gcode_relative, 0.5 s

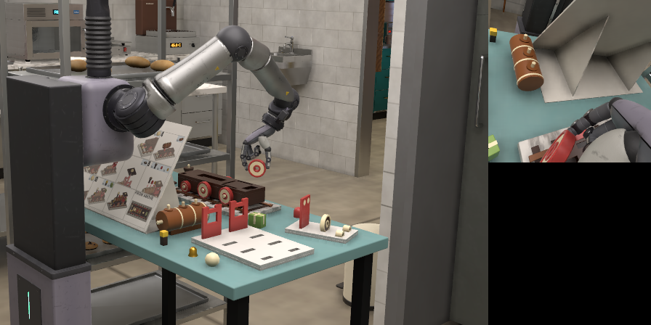R 416 -207 149, -12 -28 -95, -63 76 -15, 29, tips 12 10 105, 12 65 105, 5 38 53, -9 36 47. Base. Camera -942 -1682 615, 65 73 -22, 75 -66 2

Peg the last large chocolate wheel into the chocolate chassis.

G91 G1 X72.5 Y80.8 Z-48.4 A-3.4 B-1.6 C-24.9 S13.9
M100 (thumb) -1.6 0.6 -0.3
